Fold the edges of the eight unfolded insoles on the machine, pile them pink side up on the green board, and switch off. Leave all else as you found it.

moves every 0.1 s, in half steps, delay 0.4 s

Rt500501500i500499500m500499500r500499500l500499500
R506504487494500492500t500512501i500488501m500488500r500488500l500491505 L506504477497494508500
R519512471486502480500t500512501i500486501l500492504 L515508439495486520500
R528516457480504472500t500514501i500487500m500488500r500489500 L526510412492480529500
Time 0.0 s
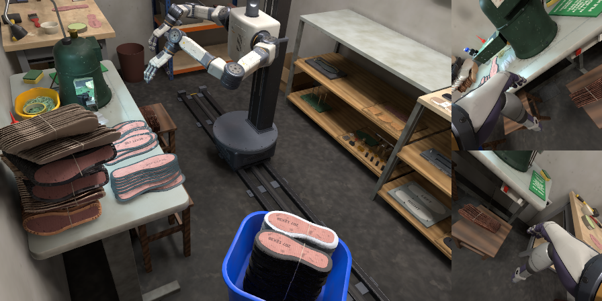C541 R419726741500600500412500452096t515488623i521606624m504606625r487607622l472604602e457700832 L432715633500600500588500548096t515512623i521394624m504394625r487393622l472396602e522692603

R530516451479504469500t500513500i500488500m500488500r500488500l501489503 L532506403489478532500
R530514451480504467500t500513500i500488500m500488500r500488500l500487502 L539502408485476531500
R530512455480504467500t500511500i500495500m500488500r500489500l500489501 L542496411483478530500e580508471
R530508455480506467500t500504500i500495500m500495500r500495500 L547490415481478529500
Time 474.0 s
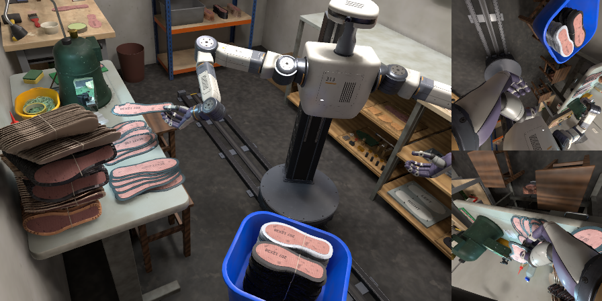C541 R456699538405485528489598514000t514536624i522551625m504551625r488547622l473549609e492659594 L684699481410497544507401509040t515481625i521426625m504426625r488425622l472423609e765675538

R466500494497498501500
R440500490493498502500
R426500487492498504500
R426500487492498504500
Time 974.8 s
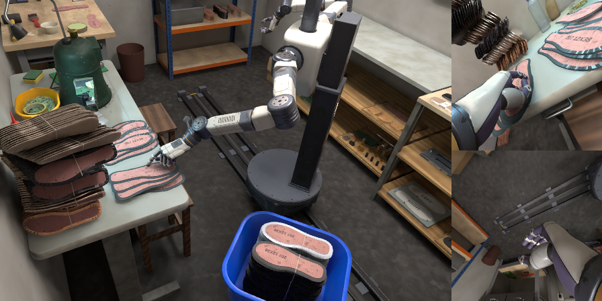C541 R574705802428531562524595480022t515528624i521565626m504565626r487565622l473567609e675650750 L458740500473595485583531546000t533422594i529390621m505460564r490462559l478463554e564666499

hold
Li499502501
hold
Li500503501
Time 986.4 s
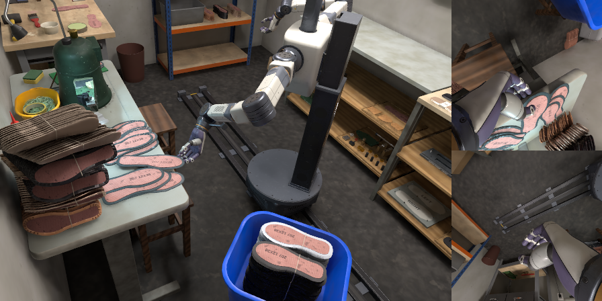C541 R574705802428531562524595480022t515528624i521565626m504565626r487565622l473567609e675650750 L473737512433502426486402510023t515473624i521436626m504435626r487434622l472432610e546668503

Lt500495500i500506500m500506500r500505500l500506500
Lt499495500i500506500m500506500r500505500l500506500
Lt499495500r500505500l500505500
Lt500498500m500501499r500506500l500504500
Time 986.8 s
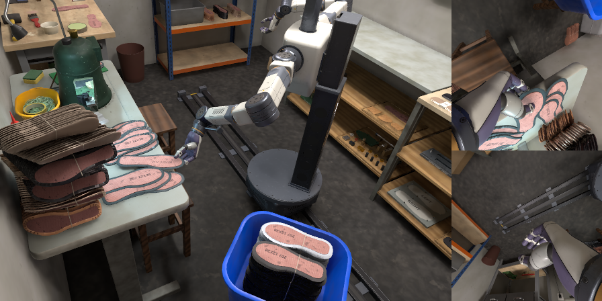C541 R574705802428531562524595480022t515528624i521565626m504565626r487565622l473567609e675650750 L469737507432502427486402510012t515469624i521442626m504442626r487439622l473438610e546668503

Lt501494498i499505498m500501499r500507500l500505499
Lt501489496i499508497m500502498
Lt501486494i499509496m500504498
Lt501486495r501503499
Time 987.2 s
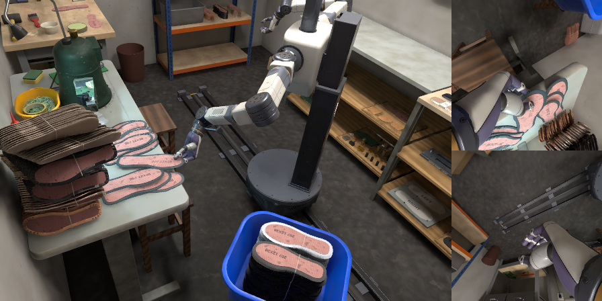C541 R574705802428531562524595480022t515528624i521565626m504565626r487565622l473567609e675650750 L469737507432502427486402510002t515464625i521447626m504448626r487446622l472446610e546668503

Li499509497
hold
L501492503
L499468510
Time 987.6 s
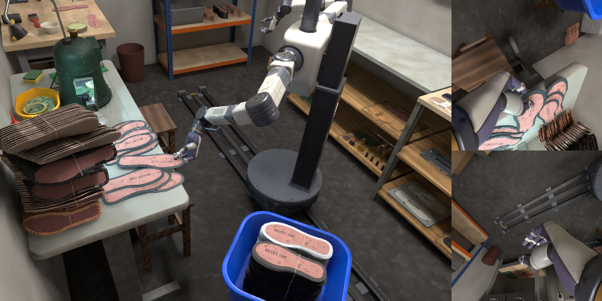C541 R574705802428531562524595480022t515528624i521565626m504565626r487565622l473567609e675650750 L469737507432502427486402510000t515463624i521448626m504449625r487451622l472451609e546668503

L495442520
L488422530
L479418537
L463416544499498502500
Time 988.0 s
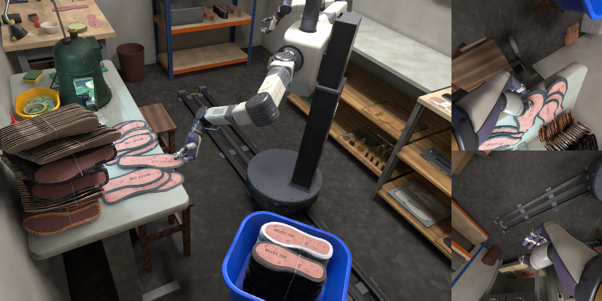C541 R574705802428531562524595480022t515528624i521565626m504565626r487565622l473567609e675650750 L469736508432502427486402510000t515464624i521449626m504450625r488452622l472451609e547668502

L448422545499496502500
L431434546499494502500
L417446545499492502500
L405454547499490504500
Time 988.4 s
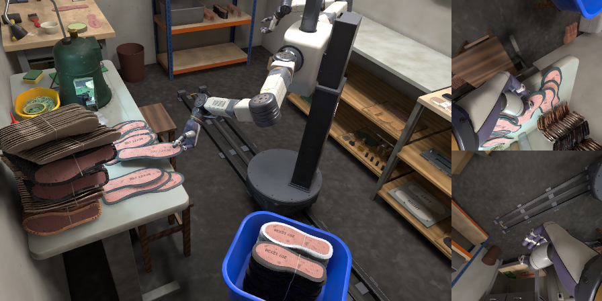C541 R574705802428531562524595480022t515528624i521565626m504565626r487565622l473567609e675650750 L467723513432503427486402510000t515464624i521450626m504450625r488452622l472451609e548668502

L399462545498488506500
Re500500500 L400464544498488506500e404482570
L398464543499488504500
L398460543499488504500
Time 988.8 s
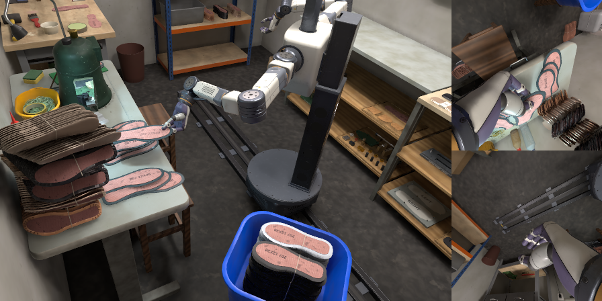C541 R574705802428531562524595480022t515528624i521565626m504565626r487565622l473567609e675650750 L455709522434502425486401509000t515464624i521450626m504450625r488452622l472451609e535667507

L412468539499490504500
L447480526t501485495i499507497m500502500
hold
hold
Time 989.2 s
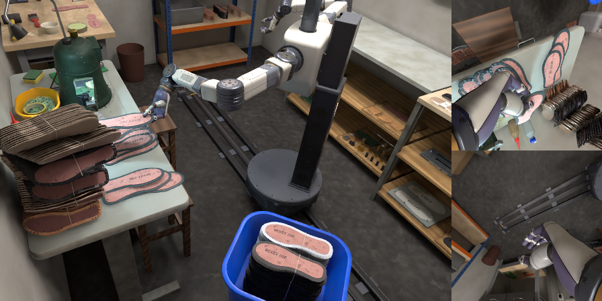C541 R574705802428531562524595480022t515528624i521565626m504565626r487565622l473567609e675650750 L432700531442499419488401509000t515464624i521450626m504450625r488452622l472451609e512664525

hold
hold
hold
hold
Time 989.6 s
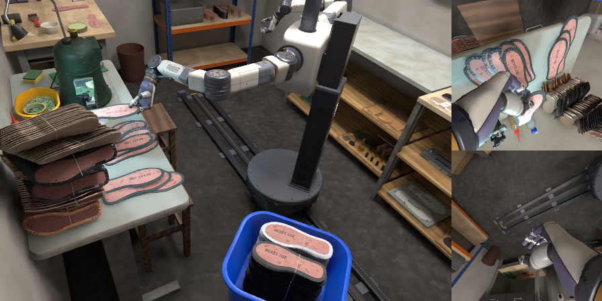C541 R574705803428531562524595480022t515528624i521565626m504565626r487565622l473567609e675650750 L423697536445498416489401509000t515464624i520449626m504450625r488452622l472451609e506663532

hold
hold
hold
hold
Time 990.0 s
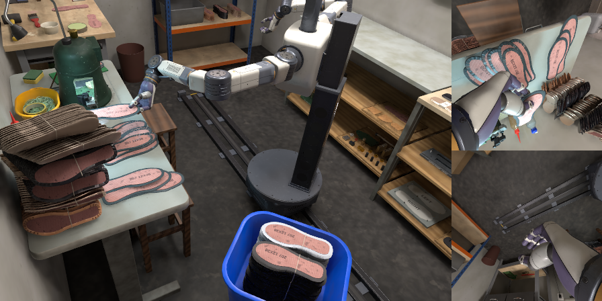C541 R574705803428531562524595480022t515528624i521565626m504565626r487565622l473567609e675650750 L423697536445498417489401509000t515464624i520449626m504450625r488452622l472451609e507663531

hold
hold
L480502504499506504500
L459504509497514508500
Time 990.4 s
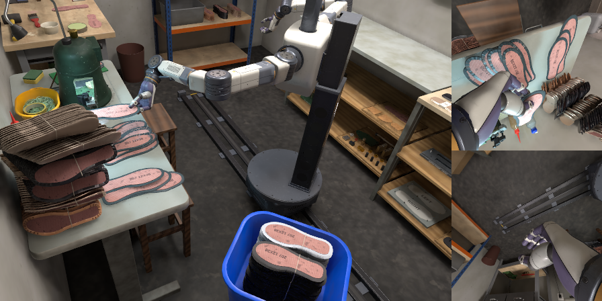C541 R574705802428531562524595480022t515528624i521565626m504565626r487565622l473567609e675650750 L423697536445498417489401509000t515464624i520449626m504450625r488452622l472451609e507663531

L447508511495518509500
L451508513495516509500
L467506516495510507500
L484502522
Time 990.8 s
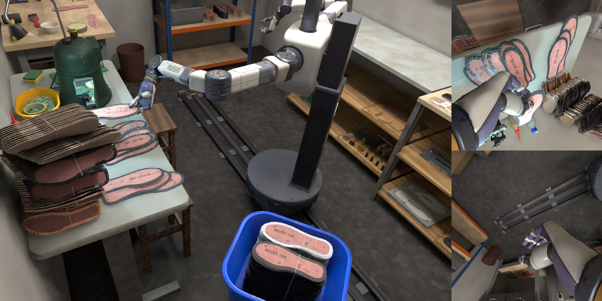C541 R574705802428531562524595480022t515528624i521565626m504565626r487565622l473567609e675650750 L422697536444497417490401510000t515464624i520449626m504450625r488452622l472451609e506663531

L496506518500502500500
L499510510
L499510504
L498506506
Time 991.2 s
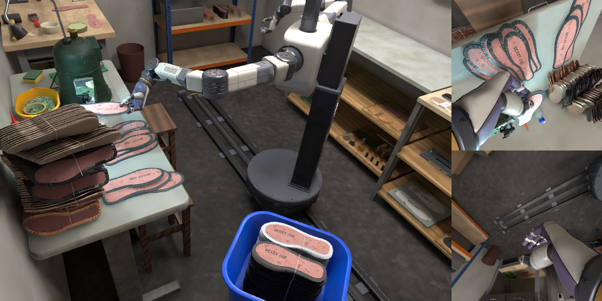C541 R574705802428531562524595480022t515528624i521565626m504565626r487565622l473567609e675650750 L412698539436491423497401514000t515464624i520449626m504450625r488452622l472451609e504664535

L499502508
L499500510
L499500510
L498500512
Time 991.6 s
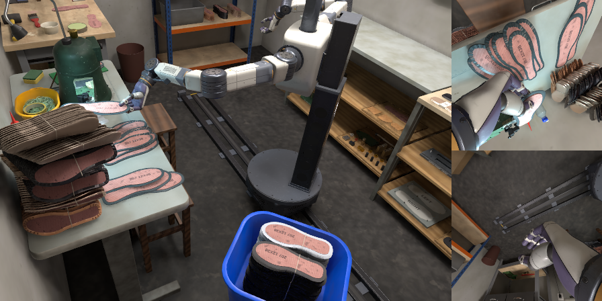C541 R574705802428531562524595480022t515528624i521565626m504565626r487565622l473567609e675650750 L412700541436491424497401514000t515464624i520449626m504450625r488452622l472451609e503665537

L498500512
L496500511
L496500511500502500500
L498502512500504500500
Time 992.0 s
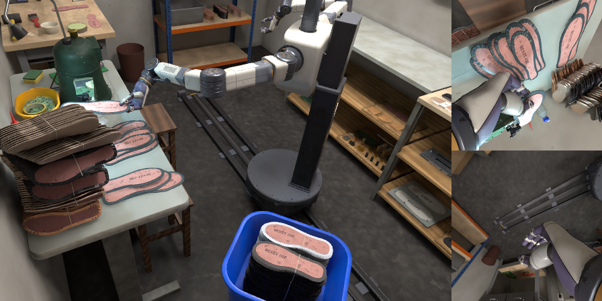C541 R574705802428531562524595480022t515528624i521565626m504565626r487565622l473567609e675650750 L411700543436491424497401514000t515464624i520449626m504450625r488452622l472451609e502665538

L507500509
L514500507
L520498505
L523500502500502500500e509492486
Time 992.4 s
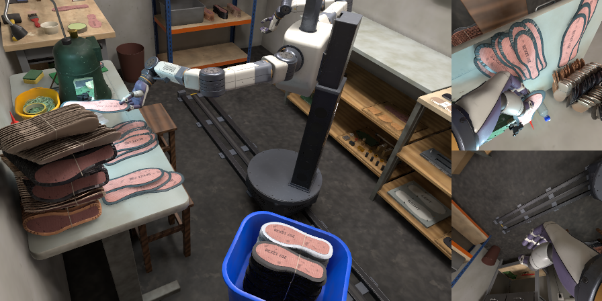C541 R574705802428531562524595480022t515528624i521565626m504565626r487565622l473567609e675650750 L411700545435491424497401514000t515464624i520449626m504450625r488452622l472451609e501665539

L521500501500504500500
L522502499500506500500
L520500498
L520500496500506500500i500507498m500503498r500502499
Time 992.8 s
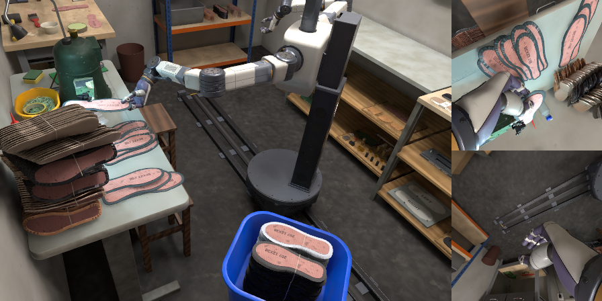C541 R574705802428531562524595480022t515528624i521565626m504565626r487565622l473567609e675650750 L413700547434491425497401514000t515464624i520449626m504450625r488452622l472451609e502664537

L519500494500506500500
L522500493500508500500
L520500490500508500500
L520500486499510502500
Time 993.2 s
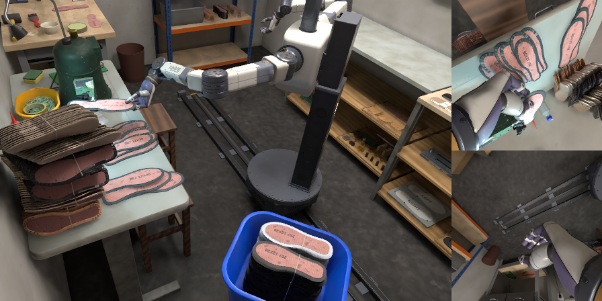C541 R574705802428531562524595480022t515528624i521565626m504565626r487565622l473567609e675650750 L417700547432491427498401514000t515464624i520449626m504450625r488452622l472451609e505664534

L519502477500512500500
L519500471500516500500
L517500464500520500500
L515500457500526500500
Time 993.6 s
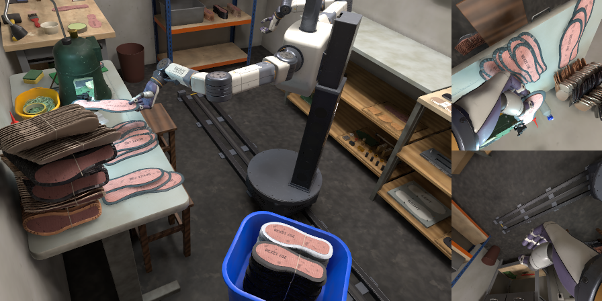C541 R574705802428531562524595480022t515528624i521565626m504565626r487565622l473567609e675650750 L421700546428492431498401514000t515464625i521449626m504450625r487453622l472451609e508664529

L510502448500528500500
L510500442500530500500
L509500438500530500500
L501498441500532500500
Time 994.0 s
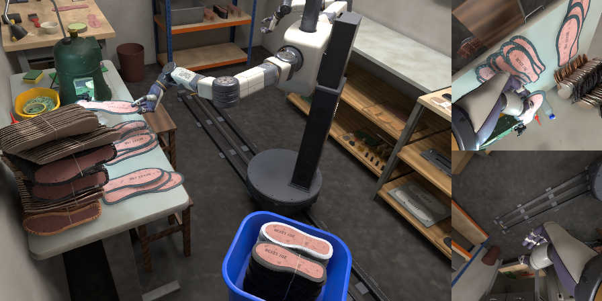C541 R574705803428531562524595480022t515528624i521565626m504565626r487565622l473567609e675650750 L424700540420491441501401514000t515464625i521449626m504450625r487452622l472451609e519665519

L494502443500530500500
L489500445500532500500
L486502444500532500500
L483500445500532500500
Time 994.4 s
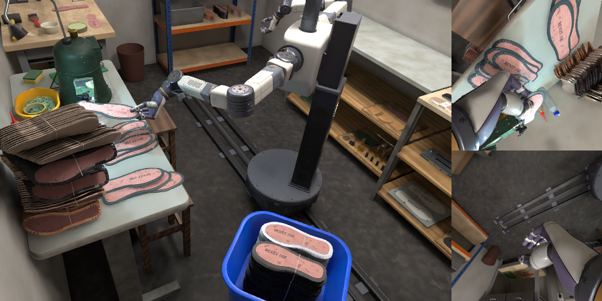C541 R574705802428531562524595480022t515528624i521565626m504565626r487565622l473567609e675650750 L424700531411491456503401514000t514463624i521449626m504450625r487452622l472451609e530666511

L484502454500526500500
L485500465500522500500e521508495
L486502472500518500500
L488498475500516500500
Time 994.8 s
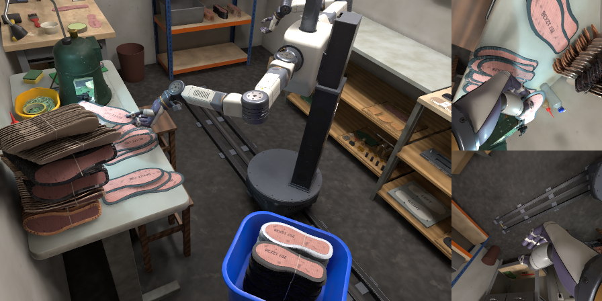C541 R574705803428531562524595480022t515528624i521565626m504565626r487565622l473567609e675650750 L422700519403492479506401512000t515464624i521449626m504450625r487453622l472451609e543668504

L488500479500512500500
L489500482500510500500
L490500486500510500500
L490500486500510500500
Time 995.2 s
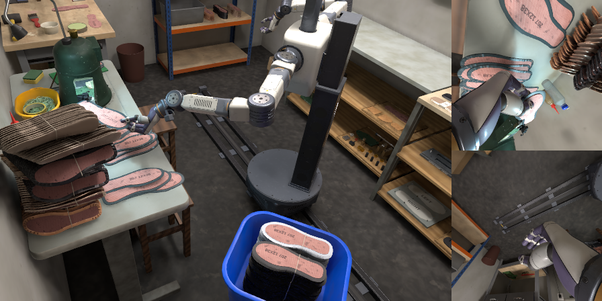C541 R574705802428531562524595480022t515528624i521565626m504565626r487565622l473567609e675650750 L419700513401491493508401511000t515464624i521449626m504450625r487453622l472451609e546669503

L490500486500510500500
L491500484500510500500
L490500486500510500500
L491500488500508500500
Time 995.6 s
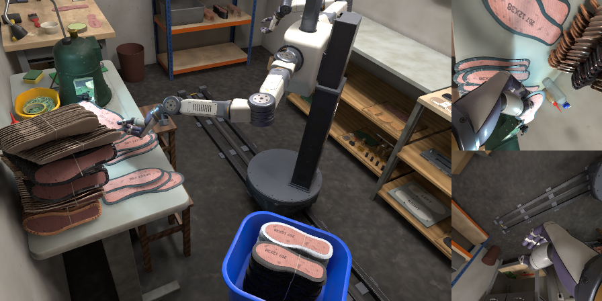C541 R574705802428531562524595480022t515528624i521565626m504565626r487565622l473567609e675650750 L417700510400492501509401511000t515464624i521449626m504450625r487453622l472451609e546668503

L491500490500508500500
L491500490500508500500
L491500490500508500500
L491500490500508500500
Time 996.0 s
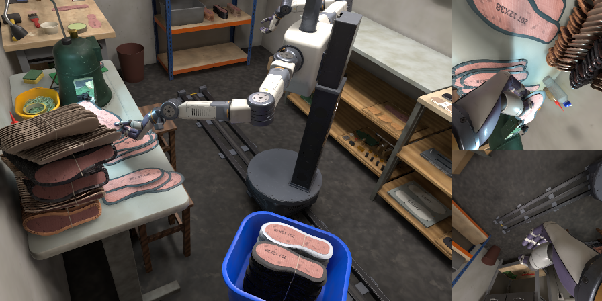C541 R574705802428531562524595480022t515528624i521565626m504565626r487565622l473567609e675650750 L415700508401492507509401510000t515464624i521449626m504450625r487453622l472451609e545668503

L491500488500508500500
L491500488500508500500t503485495m501502499r500501499
L491500488500508500500
L489500488500510500500
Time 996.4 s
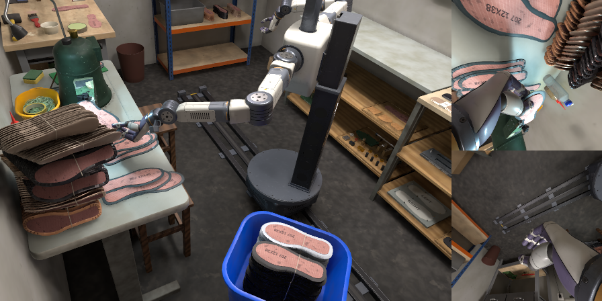C541 R574705802428531562524595480022t515528624i521565626m504565626r487565622l473567609e675650750 L413700506401492513510401510000t515464624i521449626m504450625r487453622l472451609e544668504

L489500490500510500500
L489502490500510500500
L489500490500510500500
L489500488500510500500
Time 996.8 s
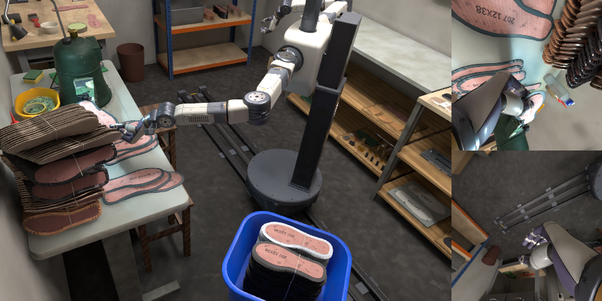C541 R574705802428531562524595480022t515528624i521565626m504565626r487565622l473567609e675650750 L411700504402492519510401509000t515464624i521449626m504450625r487452621l472451609e541668505

L491500488500512500500
L491500488500512500500
L496500494500512500500
L499498497499508502500
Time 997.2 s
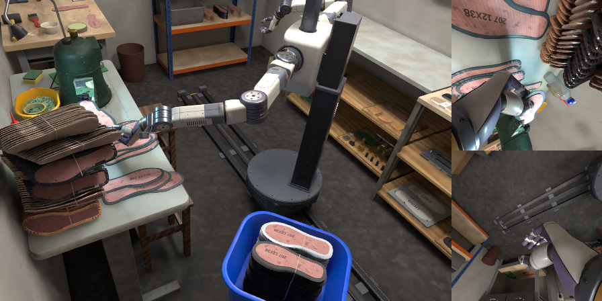C541 R574705802428531562524595480022t515528624i521565626m504565626r487565622l473567609e675650750 L409700502404492526511401508000t515464624i521449626m504450625r487452621l472451609e538668506

L504500501499506502500
L506500502500504500500
L503500503500504500500
L499500502500504500500
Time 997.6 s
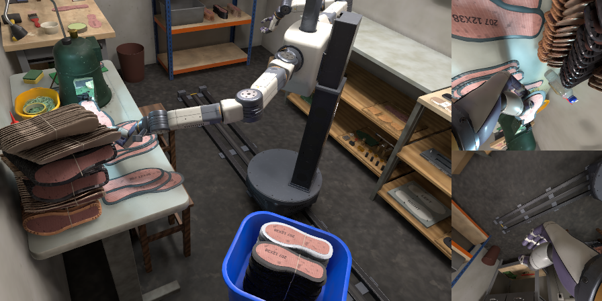C541 R574705802428531562524595480022t515528624i521565626m504565626r487565622l473567609e675650750 L408700500406492533511401507000t515464624i521449626m504450625r487452621l472451609e535667507

L494502498501508498500r501500500
L489502496501510498500
L486500493500510500500
L486500493499510502500
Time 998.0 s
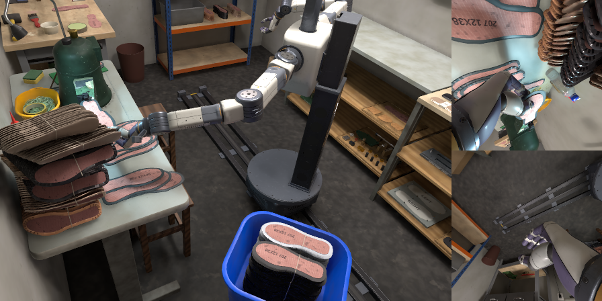C541 R574705802428531562524595480022t515528624i521565626m504565626r487565622l473567609e675650750 L408700501407491536512401507000t516464624i521449626m504450625r487452621l472451609e535667507

L491500497
hold
Lt500485495m500502499r500502499
hold
